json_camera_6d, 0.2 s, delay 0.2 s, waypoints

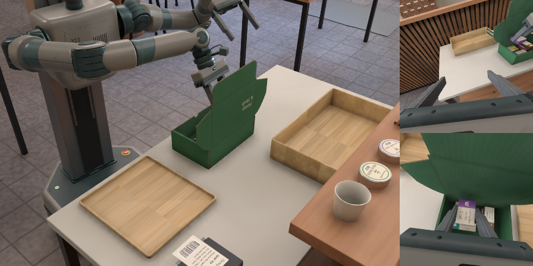R 90 -71 1429, 40 88 25, -64 46 -61, 51. L 178 -409 1723, 55 82 -14, -78 44 -45, 128. Base. Camera 927, -1 -80 -61
{"right": {"position": [0.090, -0.071, 1.429], "rotation": [0.656, -0.081, -0.750, -0.641, 0.465, -0.611], "gripper": 0.051}, "left": {"position": [0.178, -0.409, 1.723], "rotation": [0.310, -0.359, -0.880, -0.777, 0.438, -0.453], "gripper": 0.128}, "base": [0.000, 0.000, 0.000]}

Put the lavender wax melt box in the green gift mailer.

{"right": {"position": [0.094, -0.073, 1.431], "rotation": [0.651, -0.081, -0.755, -0.647, 0.463, -0.606], "gripper": 0.045}, "left": {"position": [0.177, -0.409, 1.722], "rotation": [0.308, -0.360, -0.881, -0.778, 0.438, -0.451], "gripper": 0.128}, "base": [-0.001, 0.001, 0.000]}
